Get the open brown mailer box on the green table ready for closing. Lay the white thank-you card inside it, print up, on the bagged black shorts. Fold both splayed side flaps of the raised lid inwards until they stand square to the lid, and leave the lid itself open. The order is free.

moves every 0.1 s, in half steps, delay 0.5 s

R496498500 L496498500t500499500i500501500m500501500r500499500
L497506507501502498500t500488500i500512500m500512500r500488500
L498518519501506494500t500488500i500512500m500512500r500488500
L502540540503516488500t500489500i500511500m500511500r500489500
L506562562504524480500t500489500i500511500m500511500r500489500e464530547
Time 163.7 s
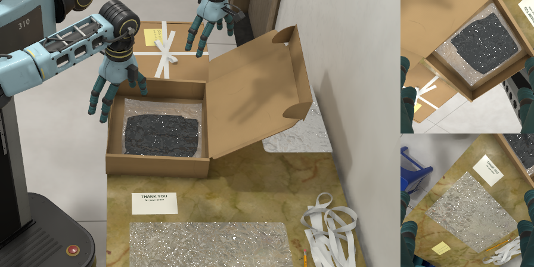C545 R480758529500600500565500576111t519434631i519566631m481566631r481434631e417715487 L534763600500600500435500424112t519566631i519434631m481434631r481566631e486714659

L506582579507532475500t500489500i500511500m500511500r500489500e439504549
L506596595508538471500t500489500i500511500m500511500r500489500e421476544
R496500498 L506602601508540471500t500489500i500511500m500511500r500489500
L506604605507540470500t500489500i500511500m500511500r500489500
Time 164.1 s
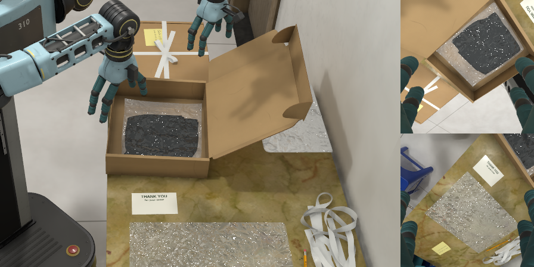C545 R480758529500600500565500576111t519434631i519566631m481566631r481434631e417715487 L535766602502600500434502425092t519554631i519445631m481445631r481555631e485717662

L506604605507540470500t500489500i500511500m500511500r500489500
L508606606507540468500t500495500i500511500m500511500r500489500
L508606606507540468500t500495500i500505500m500505500r500495500
L508606606507540468500t500498499i500502499m500502499r500498499
